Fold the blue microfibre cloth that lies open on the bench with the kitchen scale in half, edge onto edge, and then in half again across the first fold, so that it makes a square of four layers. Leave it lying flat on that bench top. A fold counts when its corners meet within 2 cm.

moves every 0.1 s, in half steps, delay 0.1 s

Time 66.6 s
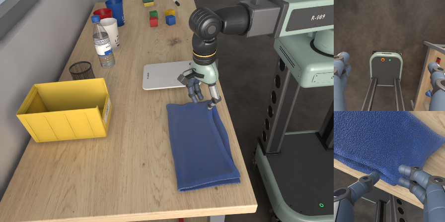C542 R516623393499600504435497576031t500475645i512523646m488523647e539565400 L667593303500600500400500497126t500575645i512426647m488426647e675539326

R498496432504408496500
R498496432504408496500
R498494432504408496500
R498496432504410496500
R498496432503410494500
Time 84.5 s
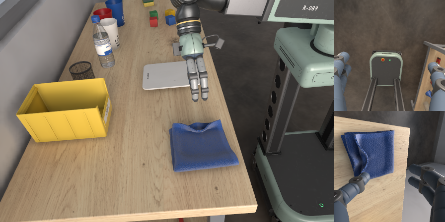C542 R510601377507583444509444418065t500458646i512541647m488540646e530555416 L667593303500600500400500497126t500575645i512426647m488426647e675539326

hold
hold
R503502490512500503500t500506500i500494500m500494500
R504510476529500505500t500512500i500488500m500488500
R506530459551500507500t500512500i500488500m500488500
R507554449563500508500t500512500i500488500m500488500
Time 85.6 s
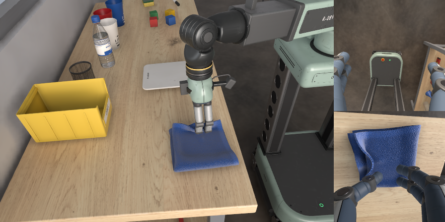C542 R511619366501600494511494401021t500481646i512519647m488519647e532560383 L667593303500600500400500497126t500575645i512426647m488426647e675539326

Rt500508497i500494498m500494498
Rt500516494i500487496m500487496
Rt500502500i500498500m500499500
Rt500506498i500495499m500495499
Rt500491504i500506503m500506503
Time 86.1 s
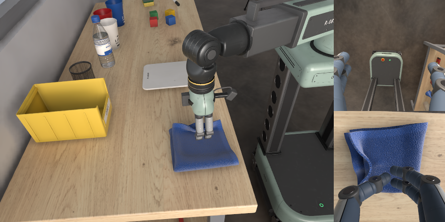C542 R511623365500600500511500401001t500492642i512510644m488510644e533565378 L667593303500600500400500497126t500575645i512426647m488426647e675539326

R502502500t500493503i500504502m500504502
R502512500
R502526500502500500500
R500538504
R499542512
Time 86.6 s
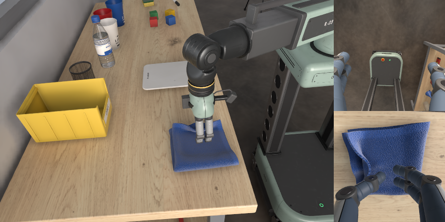C542 R511626365500600500511500401012t500485645i512514646m488514646e533566378 L667593303500600500400500497126t500575645i512426647m488426647e675539326

R498538524
R497528536
R498514546
R497504551
R497498553
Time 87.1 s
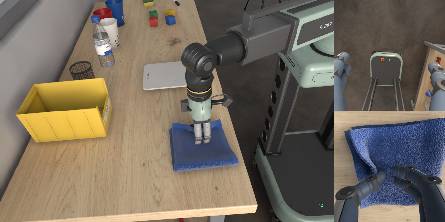C542 R511633371500600500511500401012t500485645i512514647m488514646e533573382 L667593303500600500400500497126t500575645i512426647m488426647e675539326

R495498555
R495498555
R495498551
R498498540
R499490532
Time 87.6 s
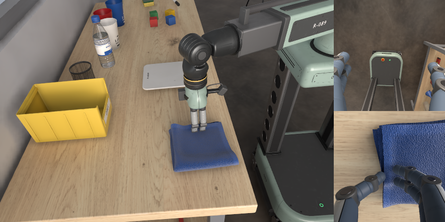C542 R509633383500600500511500401012t500485645i512514647m488514646e532573392 L667593303500600500400500497126t500575645i512426647m488426647e675539326

R498480526
R498458520
R501434512
R502412498
R504396482
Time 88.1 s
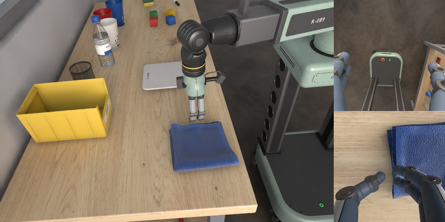C542 R509625387500600500511500401012t500485645i512514647m488514646e532568397 L667593303500600500400500497126t500575645i512426647m488426647e675539326

R505390463
R507390447
R507412447
R507446465
hold
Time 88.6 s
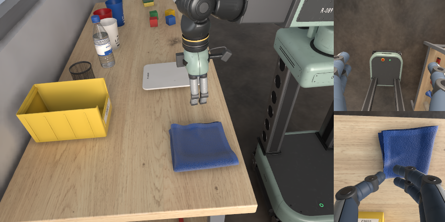C542 R510604379500600500511500401012t500485645i512514647m488514646e532550390 L667593303500600500400500497126t500575645i512426647m488426647e675539326

hold
hold
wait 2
R510496503t500494500i500506500m500506500
R523492508t500482500i500518500m500518500
R539486512t500471500i500528500m500529500
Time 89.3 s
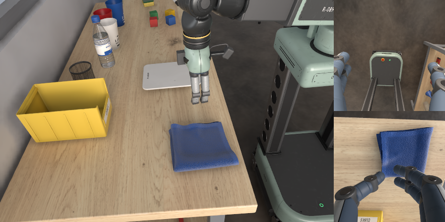C542 R510603378500600500511500401017t500482646i512516647m488517647e532548389 L667593303500600500400500497126t500575645i512426647m488426647e675539326

R550482517t500472500i500528500m500528500
R554480519
R554480519
R548482516
R539486512i500502500
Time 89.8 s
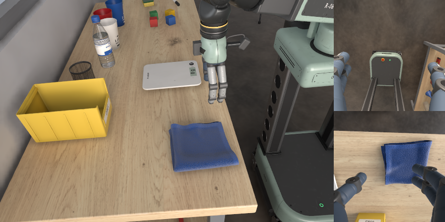C542 R521599382500600500511500401077t500452646i512546647m488546647e541546392 L667593303500600500400500497126t500575645i512426647m488426647e675539326

R525490508
hold
hold
hold
hold
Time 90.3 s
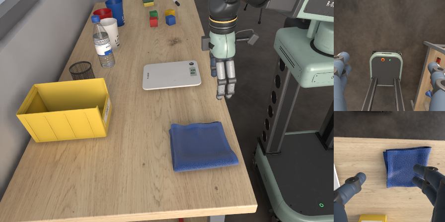C542 R525598383500600500511500401078t500451646i512547647m488547647e546545394 L667593303500600500400500497126t500575645i512426647m488426647e675539326

hold
hold
hold
hold
hold
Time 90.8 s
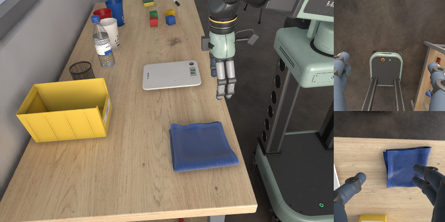C542 R525598383500600500511500401078t500451646i512547647m488547647e546545394 L667593303500600500400500497126t500575645i512426647m488426647e675539326

done
